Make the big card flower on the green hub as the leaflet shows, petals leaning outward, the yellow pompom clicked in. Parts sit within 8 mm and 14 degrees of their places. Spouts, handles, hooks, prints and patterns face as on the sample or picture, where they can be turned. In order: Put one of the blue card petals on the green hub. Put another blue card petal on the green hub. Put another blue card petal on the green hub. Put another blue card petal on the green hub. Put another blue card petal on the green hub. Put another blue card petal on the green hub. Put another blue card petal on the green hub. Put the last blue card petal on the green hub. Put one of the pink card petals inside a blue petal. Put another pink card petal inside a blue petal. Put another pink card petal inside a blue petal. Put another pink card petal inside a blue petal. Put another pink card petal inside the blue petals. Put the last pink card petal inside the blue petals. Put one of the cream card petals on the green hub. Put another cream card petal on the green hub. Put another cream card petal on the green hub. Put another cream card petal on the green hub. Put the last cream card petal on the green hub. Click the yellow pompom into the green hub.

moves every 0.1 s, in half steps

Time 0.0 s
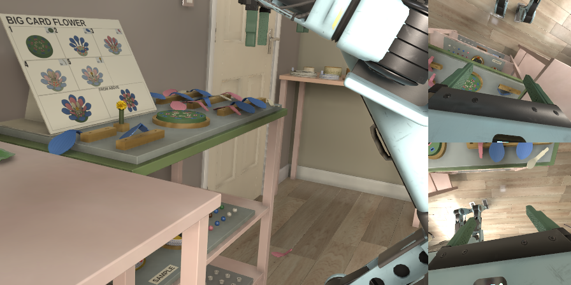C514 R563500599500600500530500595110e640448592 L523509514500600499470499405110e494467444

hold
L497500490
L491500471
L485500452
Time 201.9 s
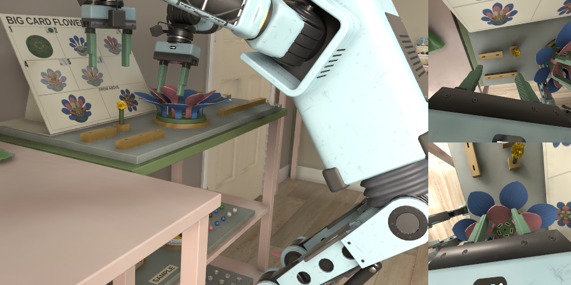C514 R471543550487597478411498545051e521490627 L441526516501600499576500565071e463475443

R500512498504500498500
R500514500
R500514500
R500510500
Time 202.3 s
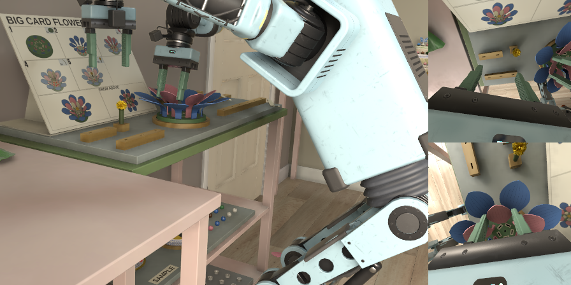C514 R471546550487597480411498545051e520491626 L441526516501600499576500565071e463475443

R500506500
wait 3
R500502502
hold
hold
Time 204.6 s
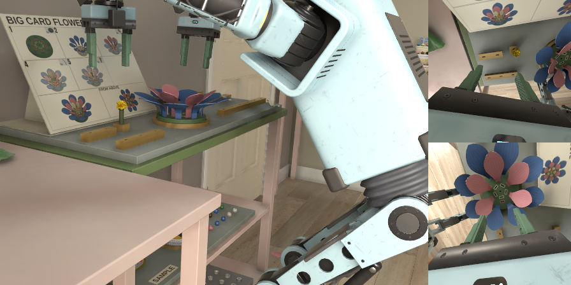C514 R487527575493599490411498545060e534478642 L441525516501600499576500565071e463475443

R553494588509500495500
R553494590509500495500e567496557
R552494586507500495500e567496551
R548496581506500497500e568500547
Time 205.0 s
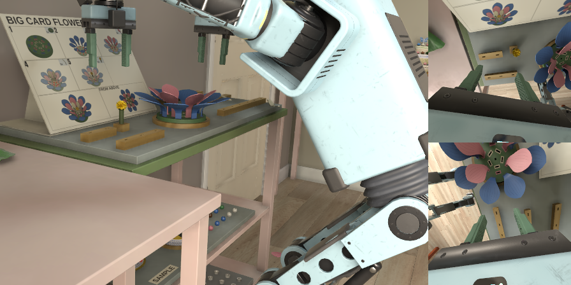C514 R498525592496600494411499545060e549478654 L441526516501600499576500565071e463475443

R543498573506500497500
R539498566506500497500
R536496558504500496500
R531496551504500496500
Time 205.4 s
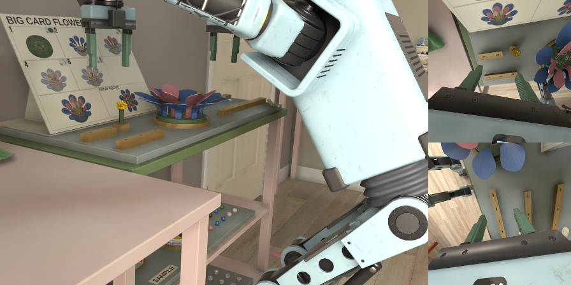C514 R508525608498600498411499545060e562480662 L441526516501600499576500565071e463475443

R526498543504500496500
R519498534504500498500
R514498524504500498500
hold
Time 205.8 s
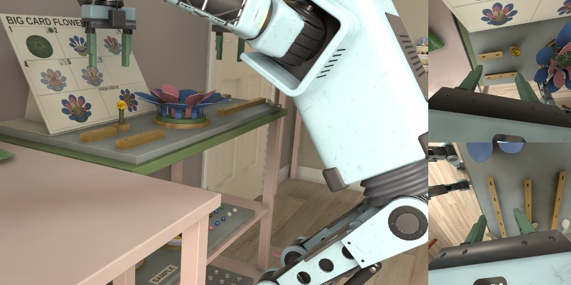C514 R511524614499600501411499545060e568481665 L441525516501600499576500565071e463475443

hold
hold
hold
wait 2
B499498501
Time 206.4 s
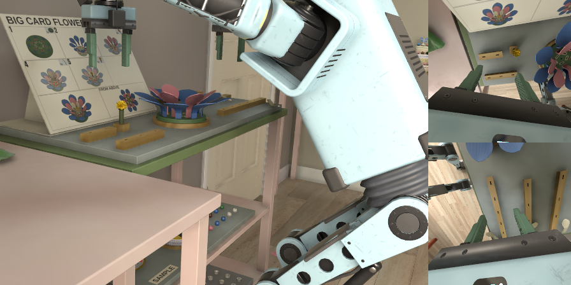C514 R511524614499600501411499545060e568481665 L441526516501600499576500565071e463475443

B498496502
B497494502
B496491503
B495489504
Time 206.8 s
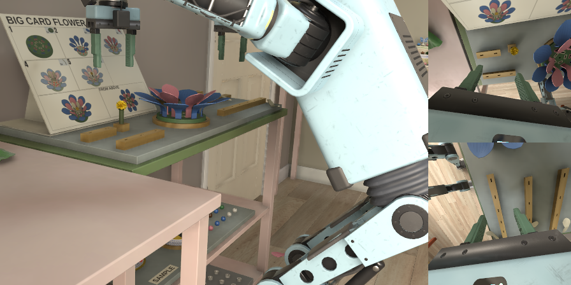C514 R513524616500600501411499545060e569481667 L443526517501600499576500565071e466475444

B494487505
B493484506
B492482506
B491481507
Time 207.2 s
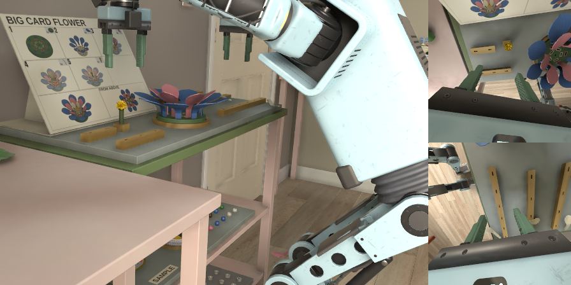C514 R518524619499600501410499543060e573481671 L450526519501600499574500567071e473475446

B491479508
R500498500 B490477508
B489475509
B488473510
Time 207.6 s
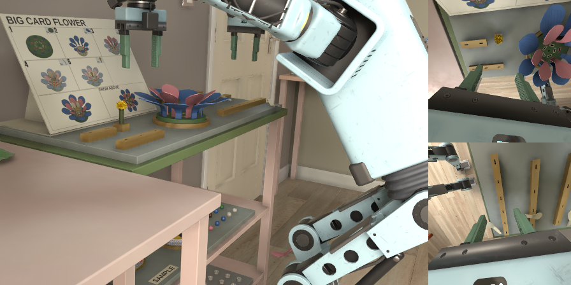C514 R524524625499600501409499541060e577481677 L459526523501600499573500569071e484475451

B488472510
B487470510
B486469511
B486467512
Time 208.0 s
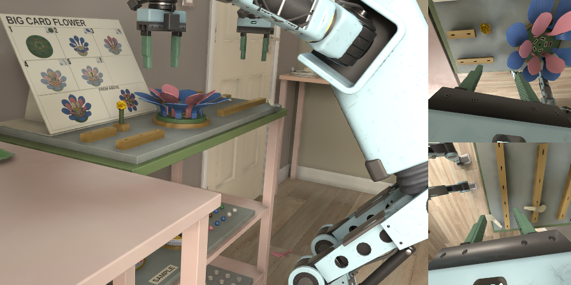C514 R531524631499600501408499538060e584481686 L469526527501600499571500571071e497475456

B486466513
B485465513
B484464513
B484462513
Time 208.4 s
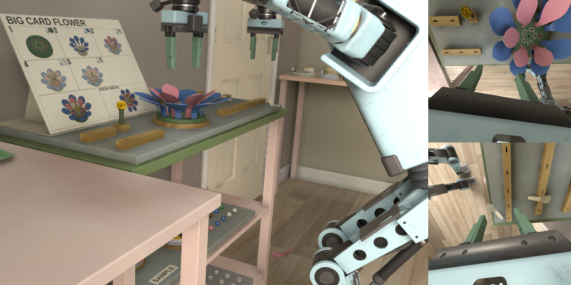C514 R541524641499600501406499534060e590481697 L483526534501600499567500574071e513475464

B484462514
B483462514
B483461514
B483460514
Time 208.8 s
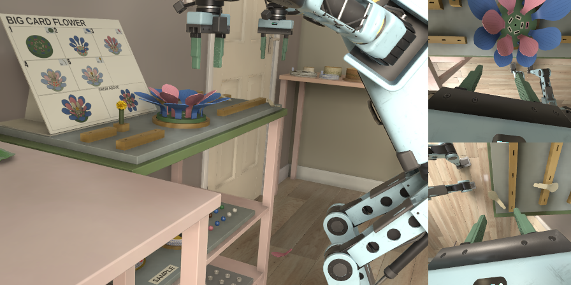C514 R551524651499600501405499530060e597481709 L497526542501600499564500577071e530475473

B483460515
B482459515
B482459515
B483460514
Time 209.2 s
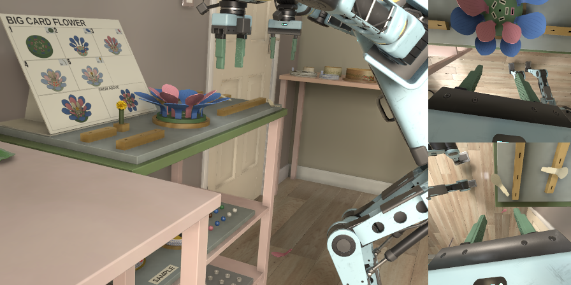C514 R559524660499600501403499526060e604481721 L510526549501600499561500579071e547475482

B483460514
B483460514
B483460515
B483462514
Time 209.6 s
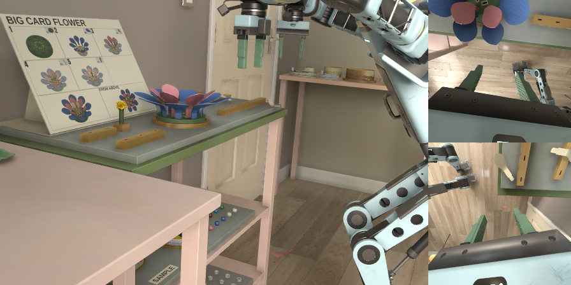C514 R568524671499600501402499522060e610481735 L524526558501600499558500582071e564475493

B484463514
B484463513
B484463513
B485464513
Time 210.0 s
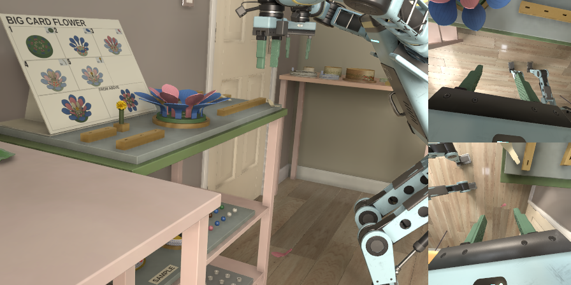C514 R576524683499600501401499517060e615481747 L538526568501600499554500584071e579475504

B485466513
B486468512
B486469511
B487470510
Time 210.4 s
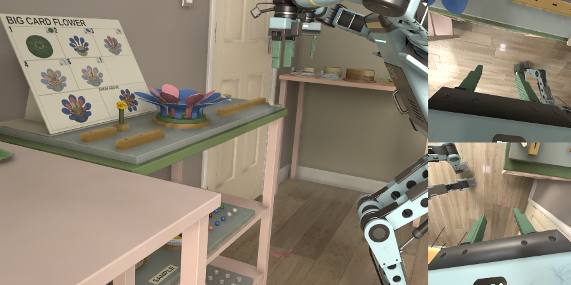C514 R582524691499600501401499514060e619481758 L547526575501600499551500586071e592475514

B488471510
B488473510
B489475509
B490477509
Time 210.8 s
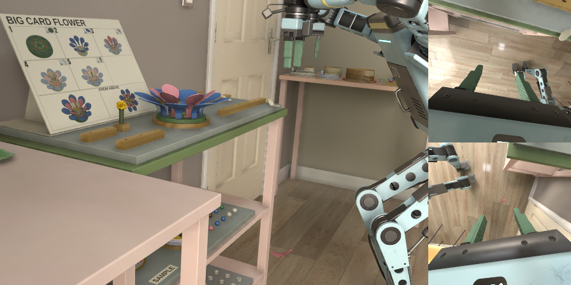C514 R588524701499600501401499511060e622481767 L557525583501600499548500588071e603475522

B491479508
B491480507
B492482506
B493485506
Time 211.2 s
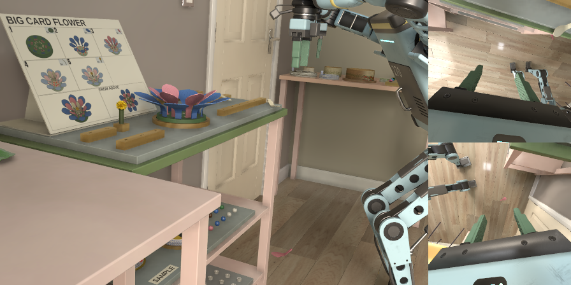C514 R591524706499600501400499509060e624481774 L563525589501600499546500589071e610475529

B494487505
B495489504
B496491503
B497493502
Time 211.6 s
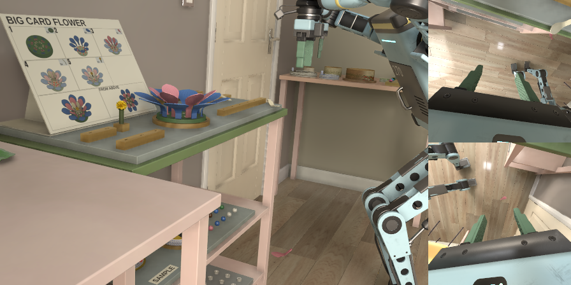C514 R593524710499600501400499507060e625481778 L566525592501600499545500589071e615475533

B498496501
hold
hold
hold
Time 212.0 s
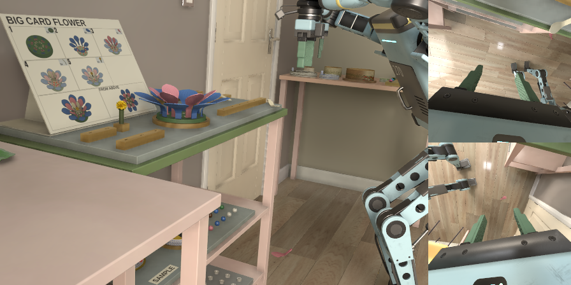C514 R593524710499600501400499507060e626481779 L566526592501600499545500589071e615475533

hold
R500502502500498500497 L502502502500502500497
R502512502500492500497 L504516502500506500500
R502526504500486500497 L508534505500512500497
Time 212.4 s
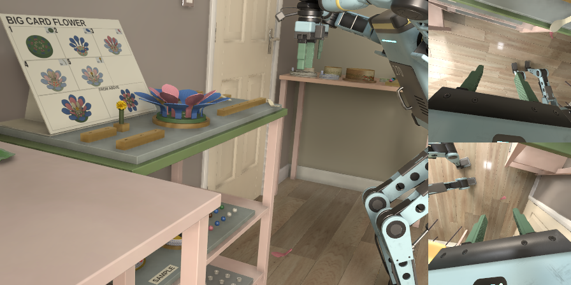C514 R594526710499600501400499503054e626482779 L567528592501600499548500588066e615475533

R503548510500480500500 L511552509500518500500
R503566514500474500497 L514568516500522500497
R504584517500470500500 L520584518500524500500
R506596521500466500497e514544520 L522596518500526500497e490530499
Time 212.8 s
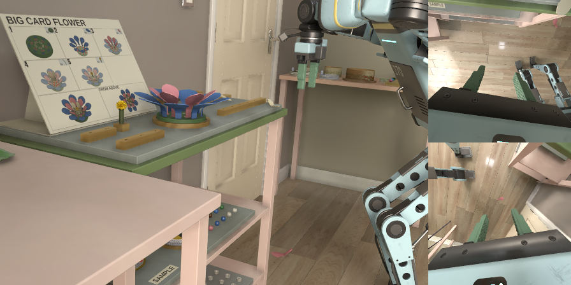C514 R594542713499600501402499483048e627490782 L571544596501600499562500578060e614481532

R506602521500464500500e516544518 L522600520500528500500e488532501
R506604521500464500497e514548516 L524600523500528500497e483534504
R506606521500464500500e515548514 L524602521500528500500e481536510
R506606523500464500497e515546512 L524602521502528500497e481538512
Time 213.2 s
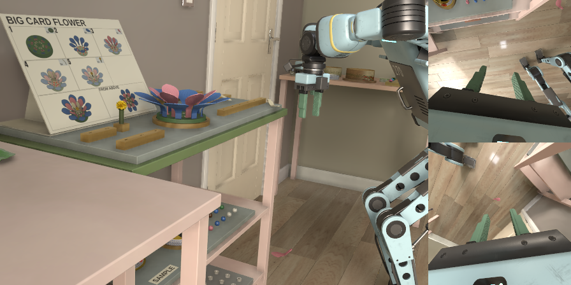C514 R595565718500600501410500456042e631500785 L576566600501600499578500563054e610489534

R506604523500464500500e515544510 L524600521502528500500e476540514
R506604521500464502500e514542505 L524600521500528500497e474542517
R506602521500464502500e510540503 L524600521500528500500e477544524
R506600521500466500500e508538501 L522596518500526502497e475544528
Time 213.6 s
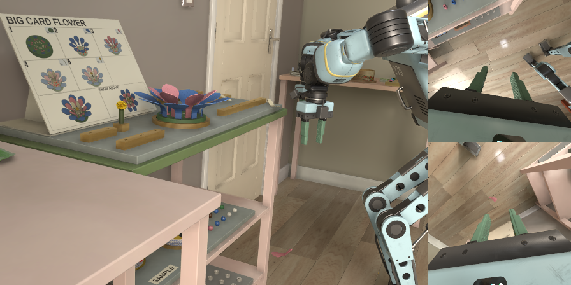C514 R597588723499600501425500433042e633509787 L582588604502600499589499545048e605498539

R504592519500468500500 L520588518500524502500
R504584517500470500500 L518582516502522500497
R504572517500474500500 L517572514502520500500
R503558512500478502500 L515562512500518500496
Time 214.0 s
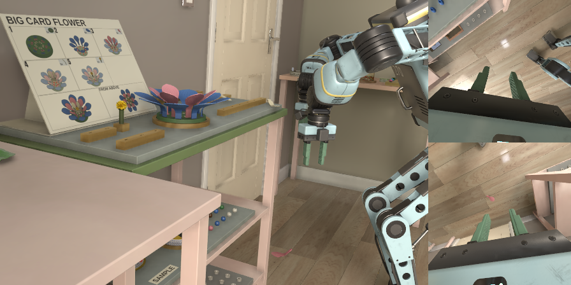C514 R598605727500600501442501419042e634517786 L586605608501600500595499530041e601508544

R501542508500480502500 L511550511500518500500
R503530506500484500500 L507536507500514500500e490514517
R502516504500492500500 L504520504500508500500
hold
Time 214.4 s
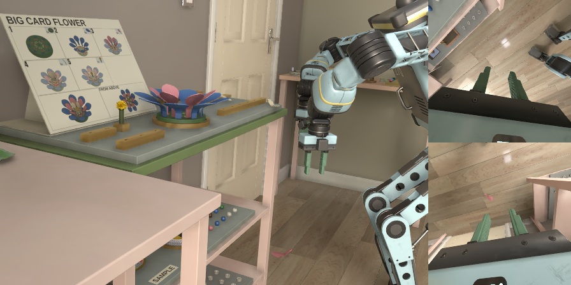C514 R598611728499600501450500414042e634520785 L587612609501600499598499521040e599512548

hold
R500500500500500500500
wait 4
R500504498 L502504500e505510492
R500512498e502518500 L502512500e509528489
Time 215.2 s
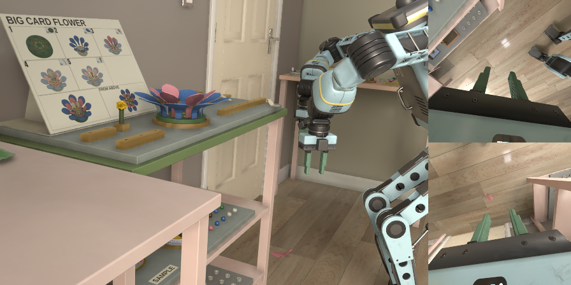C514 R598611728499600501450500413042e634520785 L587612609501600500598499521040e599513548

R500520500e508532503 L502520498e511540487
R502526502e508540505 L500526498e509546487
R502532500e508546505 L500534500e507554489
R500540500e506554503 L500542500e509562489
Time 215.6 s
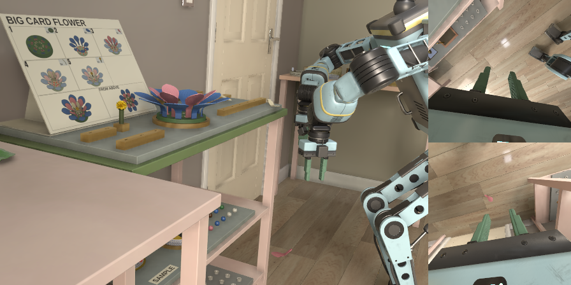C514 R598616728500600501450501414042e635528786 L588617609501600499598499521040e601523545

R500546500e506556501 L500546498e509562491
R500550500e504556500 L502550498e507562493
R500550500500500500500e504556500 L500550500e505562494
R500544502e504552502 L500544500e505558494
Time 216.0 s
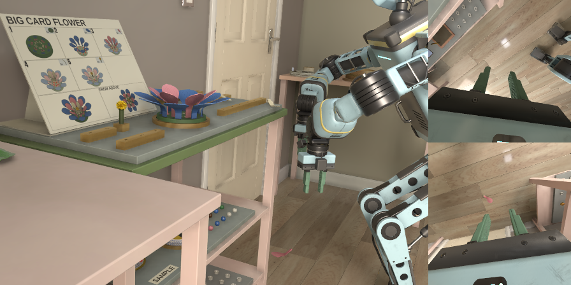C514 R598628728500600501450501413042e636541786 L588629609501600500598499521040e602537544

R500540500e502548502 L498540500e503552494
R500538500500500500500e502546502 L500540500e503552494
R500540500e502548502 L500540500e503552494
R500540500e500548502 L500540500e501552494
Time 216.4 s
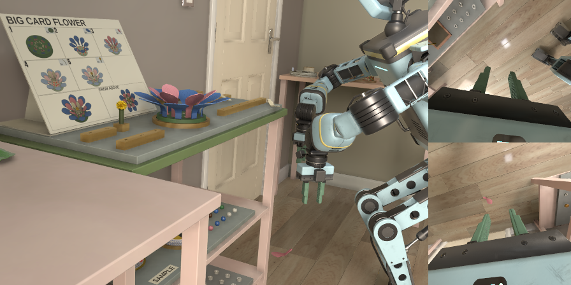C514 R598636728500600501450501413042e637551787 L588637609501600500598499522040e603548542

R500542500e500550504 L500540500500500498500e500554496
R500544500e500552502 L502544500e500556496
R500542500e500550502 L500542500e500554496
R500538500e500548504 L500540500e501552494
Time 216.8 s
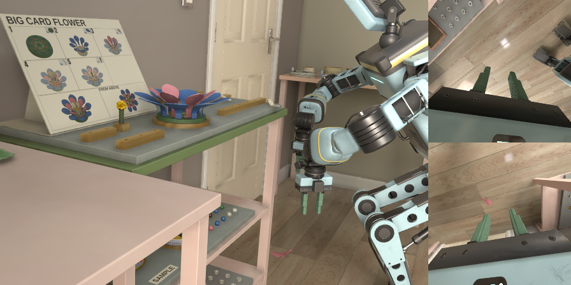C514 R598645728500600501450501413042e637562787 L588647609502600500598498521040e603560541

R500542500e500550504 L500542500e501554494
R500542500e500550504 L500542500e498554496
R500540500e498550504 L498540500e499552494
R500540500e498550504 L500542500e499556494
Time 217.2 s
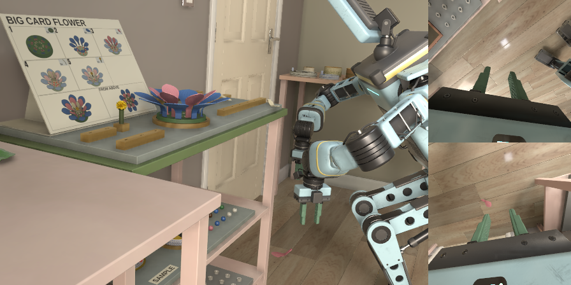C514 R598655728500600501450501414042e637573788 L588657609502600500598498522040e603572540

R500544500e498554504 L500544500e498558496
R498546500e500556504 L500546500e498560496
R498542500e498552504 L498542500e499556494
R500540500e498550504 L500540500e499556494
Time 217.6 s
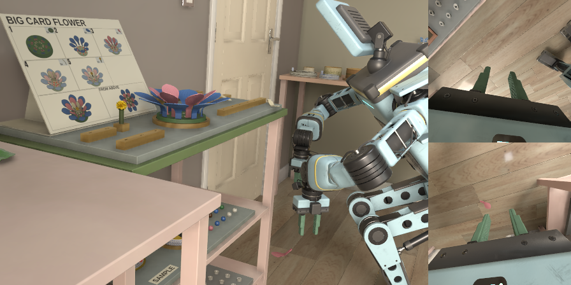C514 R598664728500600501450501413042e636585789 L588665609502600500598498522040e603585539

R500540502e500550504 L500540500e498556496
R500540500e500550504 L500542500e498556496
R498540500e498550504 L498540500e498554496
R500540500e498550504 L500540500e500556496
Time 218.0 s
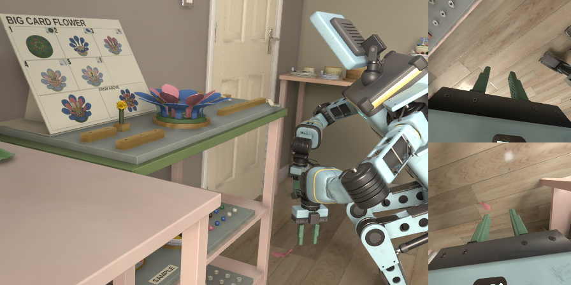C514 R598674728500600501450501413042e636596790 L587675609502600500598498522040e602597537

R500536500e498548504 L500538500e500554496
R500538500e500548504 L500538500500502502500e500552496
R498540500e500548502 L498540500e500552498
R500540500e500546502 L500540500e502552498
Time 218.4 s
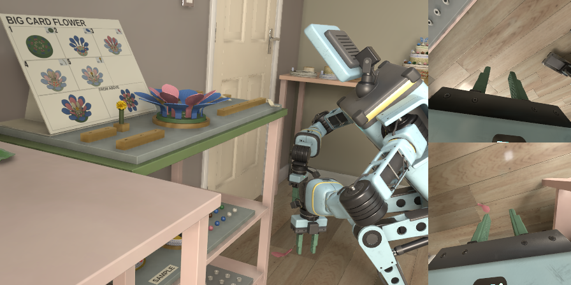C514 R598682728500600501450501413042e636607791 L587684609501600500598499521040e603609537

R500538500e502544502 L500538500e504552498
R498536500e502542502 L500534500e506548499
R500530500e504538500 L500530500e506544499
R500522500e504530500 L500524500e506536499
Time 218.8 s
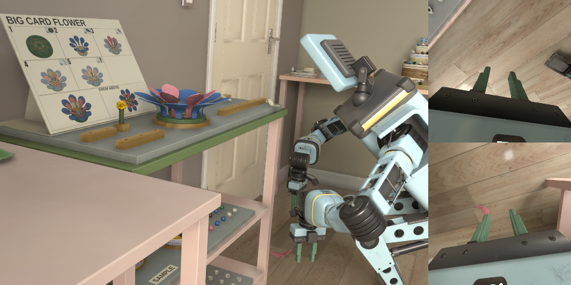C514 R598689728500600501450501414042e636616791 L587691609501600500598499521040e604619536

R500516500e506522501 L500516500e508526499
R500508500e506512499 L500508500e510518501
R500504500 L500504500
R500502500
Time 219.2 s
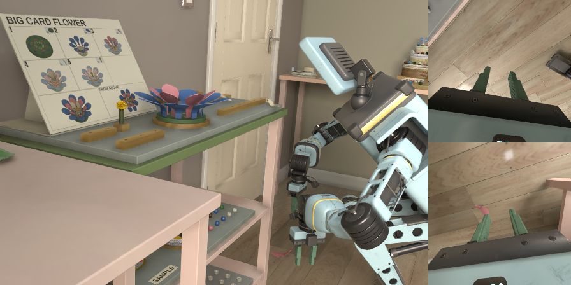C514 R598692728500600501450501413042e637619791 L587693609501600500598499521040e605623536

hold
hold
R501516510500496502497
R502532522500490500497
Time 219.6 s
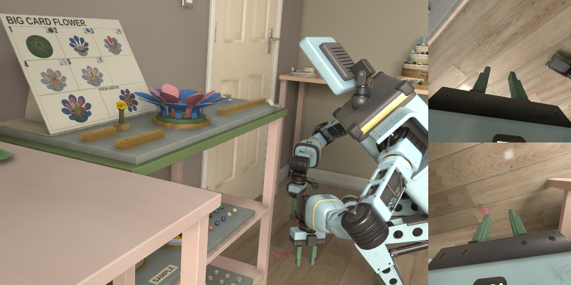C514 R598695729499600501452500412039e638619791 L587694609501600500598499521040e605623536

R505544533500486500497
R504552541498486500500
R505564549498484500497
R504574555498482500500
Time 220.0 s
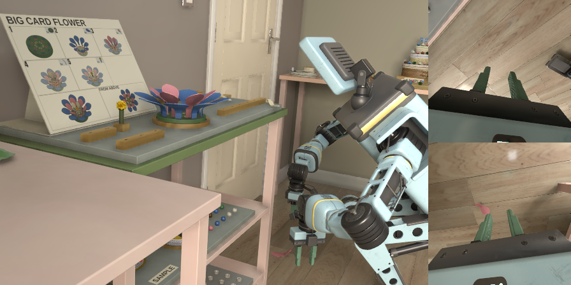C514 R599707739500600500463500407033e642618793 L587694609501600500598499521040e605623536

R506578559500480500497
R506578559500480500500
R506580559498480500500
R506580557498482502500
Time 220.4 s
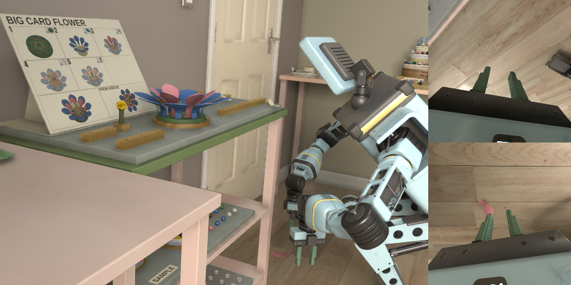C514 R600722750501600499475499403030e644620792 L587694609501600500598499521040e605623536

R507578553500482502500
R505574551500482500500
R503568547498484500500
R504564541498486500500
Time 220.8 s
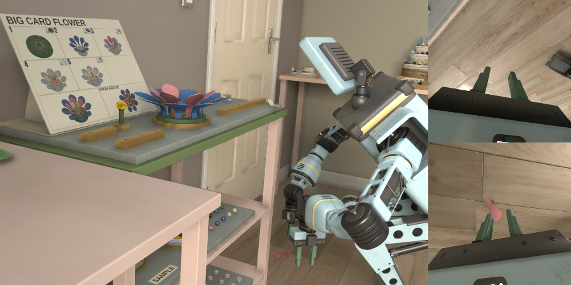C514 R601741762501600498490498401030e643625789 L587694609501600500598499521040e605623536

R503556532500490502500
R503550528500490502500
R502542522500492500500
R502536518500494500500
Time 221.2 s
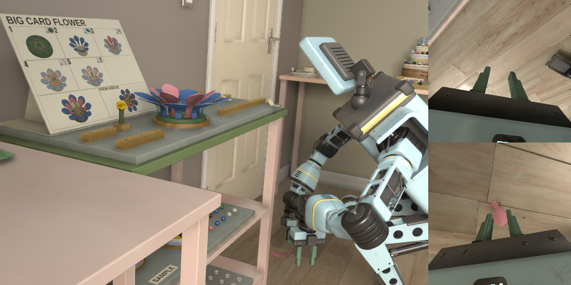C514 R602751768501600497497497400030e641631785 L587694609501600500598499521040e605623536

R503530514500494500500
R501522508500494500500
R500512504
R500504502
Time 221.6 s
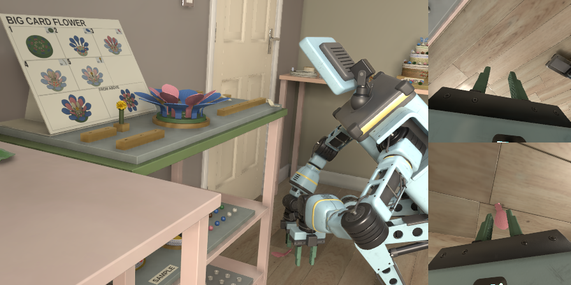C514 R602755770501600497500497400030e640634782 L587694609501600500598499521040e605623536

hold
hold
hold
R498516500502500500500e489508489
R498532502504498500500
